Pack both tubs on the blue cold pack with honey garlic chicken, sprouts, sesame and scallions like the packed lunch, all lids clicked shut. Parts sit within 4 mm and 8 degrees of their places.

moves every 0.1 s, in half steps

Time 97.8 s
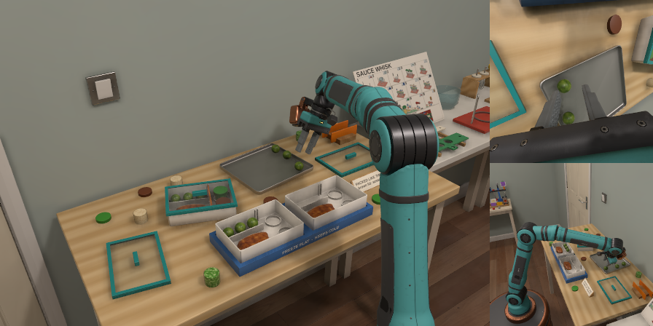C531 R544687577461589476424454453037

R513534525
hold
hold
hold
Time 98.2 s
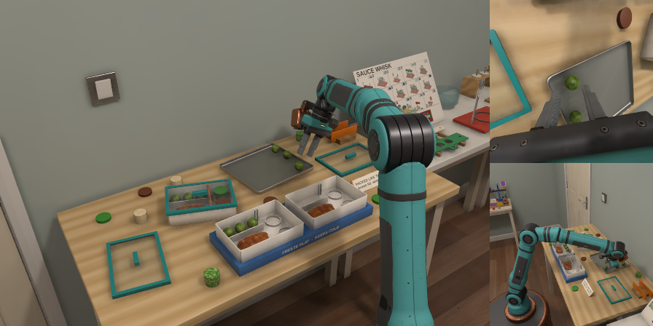C531 R545690579461589476424454453037

hold
hold
R497496498
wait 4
R493510493
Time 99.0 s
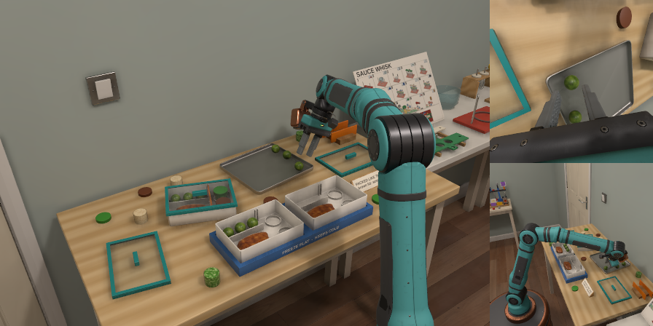C531 R545690579461589476424454453037

R487526487
R480540483
R478544482
R481538488
